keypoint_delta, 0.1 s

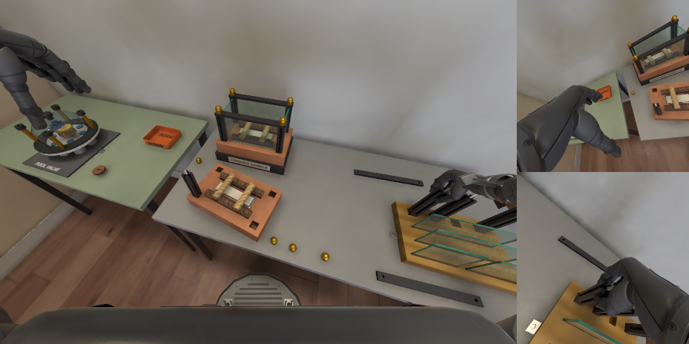R 574 494 298, 0 100 0, 26 0 97, 20, tips 14 28 124, 21 63 126, 4 63 125, -12 56 121, -28 58 110. L -358 177 302, 0 100 0, 0 0 -100, 96, tips 15 12 123, 21 -106 124, 4 -106 125, -13 -107 122, -28 -104 102. Base. Head 0 51. Camera 651, 0 78 62, 100 0 0

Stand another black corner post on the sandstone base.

R500500500504500515496500486t503524492i499484494m500493497l500499500 L500500500 B500500500 E500500
